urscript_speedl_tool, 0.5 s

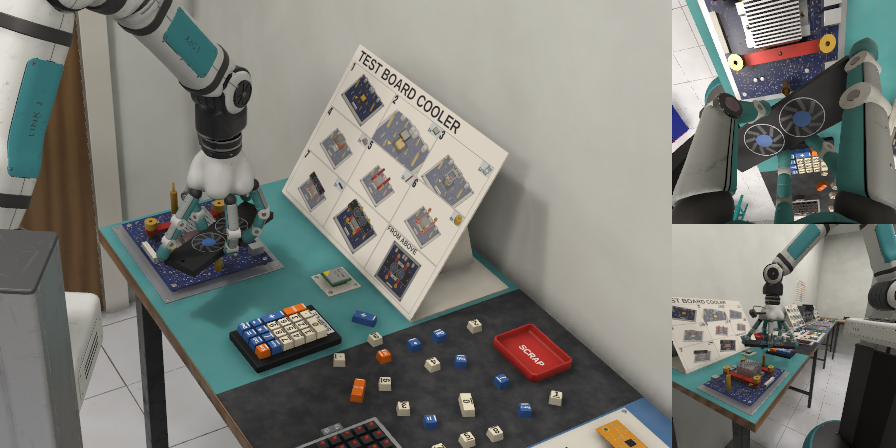R -136 975 1422, -1 100 0, 83 1 -56, 59, tips 0 -39 146, 102 -33 139, 21 30 146, -21 30 146, -100 -32 140. Base. Camera 1085, 2 56 83, 100 -4 0

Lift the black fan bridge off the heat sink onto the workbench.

speedl(in_tool([-0.044, 0.082, 0.148, 0.00, 0.01, 0.82]), a=5)
rq_move(184)
set_thumb([0.000, 0.000, 0.000])
set_index([0.000, 0.000, 0.000])
set_middle([0.002, 0.000, 0.000])
set_ring([-0.003, 0.000, 0.000])
set_little([0.000, 0.000, 0.000])
set_base([0.000, 0.000, 0.000])
